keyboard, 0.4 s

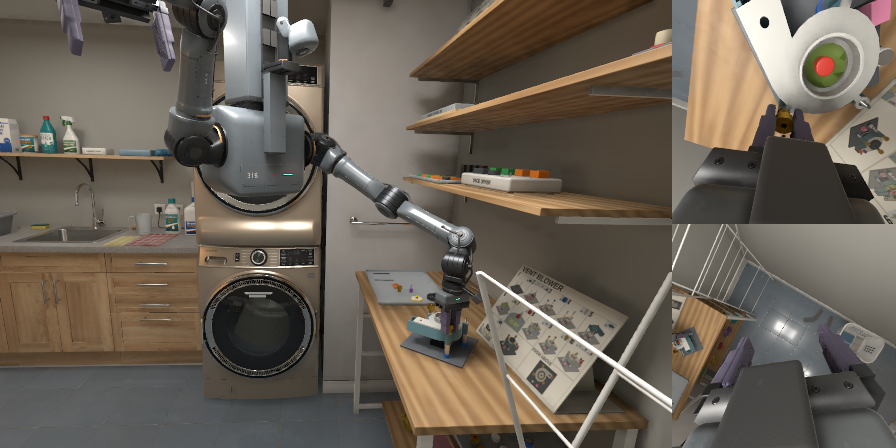R -280 -130 488, 30 90 -31, -72 0 -69, 94. L 369 515 997, 0 100 0, 93 0 37, 25. Base. Camera 1515, 1 19 98, 100 -3 0

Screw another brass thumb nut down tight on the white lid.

L> f1 e37 x25
